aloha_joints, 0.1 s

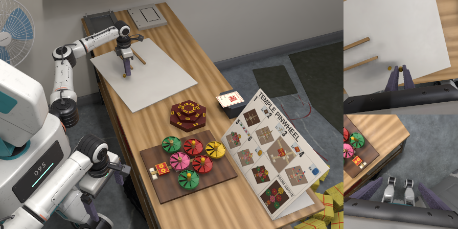R joints 121 7 -87 86 -59 98 -98, 371 32 236, 0 0 -100, 0 -100 0, 128. L joints 83 132 -81 70 93 -95 -14, -16 757 77, 0 0 -100, 73 -68 0, 15. Torso joints 258. Base. Camera 782 -337 1160, -31 62 -73, 90 44 0
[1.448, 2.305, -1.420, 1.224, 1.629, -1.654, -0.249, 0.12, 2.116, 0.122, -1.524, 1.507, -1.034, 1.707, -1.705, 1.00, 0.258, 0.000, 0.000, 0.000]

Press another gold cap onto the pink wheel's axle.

[1.384, 2.313, -1.296, 1.318, 1.662, -1.736, -0.145, 0.00, 2.115, 0.122, -1.524, 1.507, -1.034, 1.707, -1.706, 1.00, 0.258, 0.000, 0.000, 0.000]
